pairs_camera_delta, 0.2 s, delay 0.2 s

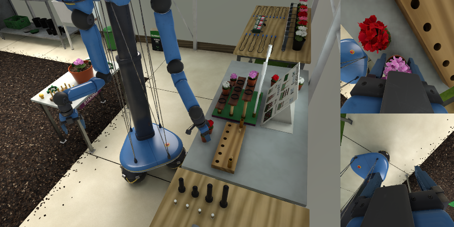R -563 89 1376, 8 75 66, -93 29 -22, 94. L 217 136 1418, 35 63 70, 36 60 -72, 60. Base. Camera 1097, -8 -75 -66

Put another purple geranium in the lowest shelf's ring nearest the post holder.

R: position x=+0 y=+0 z=+0 | L: position x=+1 y=+7 z=+7 grip=-8 | base forward=+0 left=+0 turn_left=+0.0
